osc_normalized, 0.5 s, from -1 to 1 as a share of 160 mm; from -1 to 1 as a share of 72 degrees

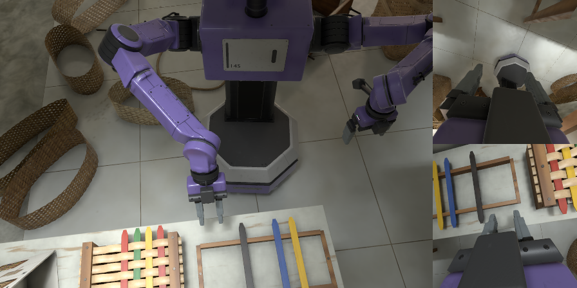R 645 -107 886, 57 9 -82, 16 -99 0, 38. L 388 311 899, 0 0 -100, 30 -95 0, 94. Base. Camera 938 -30 1835, -47 -7 -88, -6 100 -5

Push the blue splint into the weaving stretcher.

[-0.096, 0.683, -0.119, 0.000, 0.000, 0.000, 0.19, 0.000, 0.000, 0.000, 0.000, 0.000, 0.000, -1.00, 0.000, 0.000, 0.000]
